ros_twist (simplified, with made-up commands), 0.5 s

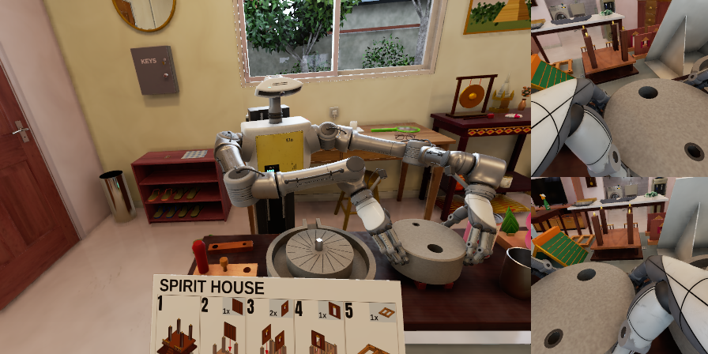R 684 212 80, 27 57 -77, 90 -43 0, 104, tips 7 -23 128, 17 121 131, 3 114 135, -11 107 131. L 724 337 83, -14 -46 -88, -96 26 1, 104, tips 8 14 131, 16 -120 131, 4 -111 135, -11 -106 131. Base. Camera 1190 -239 570, -90 14 -41, 18 98 -7

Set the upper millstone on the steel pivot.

right_twist: {linear: {x: -0.001, y: 0.000, z: 0.042}, angular: {x: 0.00, y: 0.00, z: 0.00}}
right_gripper: {position: 0.104}
right_thumb: {thumb_x: 0.000, thumb_y: 0.000, thumb_z: 0.000}
right_index: {index_x: 0.000, index_y: 0.000, index_z: 0.000}
right_middle: {middle_x: 0.000, middle_y: 0.000, middle_z: 0.000}
right_ring: {ring_x: 0.000, ring_y: 0.000, ring_z: 0.000}
left_twist: {linear: {x: -0.001, y: -0.001, z: 0.042}, angular: {x: 0.00, y: 0.00, z: 0.00}}
left_gripper: {position: 0.099}
left_thumb: {thumb_x: 0.000, thumb_y: 0.000, thumb_z: 0.000}
left_index: {index_x: 0.000, index_y: 0.000, index_z: 0.000}
left_middle: {middle_x: 0.000, middle_y: 0.000, middle_z: 0.000}
left_ring: {ring_x: 0.000, ring_y: 0.000, ring_z: 0.000}
cmd_vel: {linear: {x: 0.000, y: 0.000}, angular: {z: 0.000}}
